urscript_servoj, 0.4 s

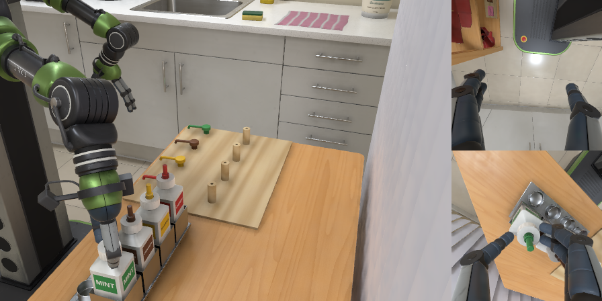R joints 23 13 71 -19 -53 -148, 539 -446 912, -5 5 -100, -66 75 7, 41, tips 0 -30 145, 12 28 146, -12 28 147. L joints 1 -33 96 0 -103 -1, 121 222 820, 0 0 -100, -100 0 0, 126, tips 0 75 145, 12 -74 147, -12 -74 147. Torso joints 825. Base. Camera 873 -877 1394, -27 82 -50, 95 31 1
servoj([0.4085, 0.2342, 1.2411, -0.3245, -0.9244, -2.5770]) # right
rq_move(172) # right
set_thumb([0.000, -0.030, 0.145]) # right
set_index([0.012, 0.028, 0.146]) # right
set_middle([-0.012, 0.028, 0.147]) # right
servoj([0.0102, -0.5836, 1.6791, -0.0069, -1.7950, -0.0095]) # left
rq_move(0) # left
set_thumb([0.000, 0.075, 0.145]) # left
set_index([0.012, -0.074, 0.147]) # left
set_middle([-0.012, -0.074, 0.147]) # left
set_torso([0.825])
set_base([0.000, 0.000, 0.0000])

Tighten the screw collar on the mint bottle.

servoj([0.4251, 0.2233, 1.2571, -0.2229, -0.8827, -2.7568]) # right
set_thumb([0.000, -0.029, 0.145]) # right
set_index([0.012, 0.029, 0.146]) # right
set_base([0.000, 0.000, -0.0003])
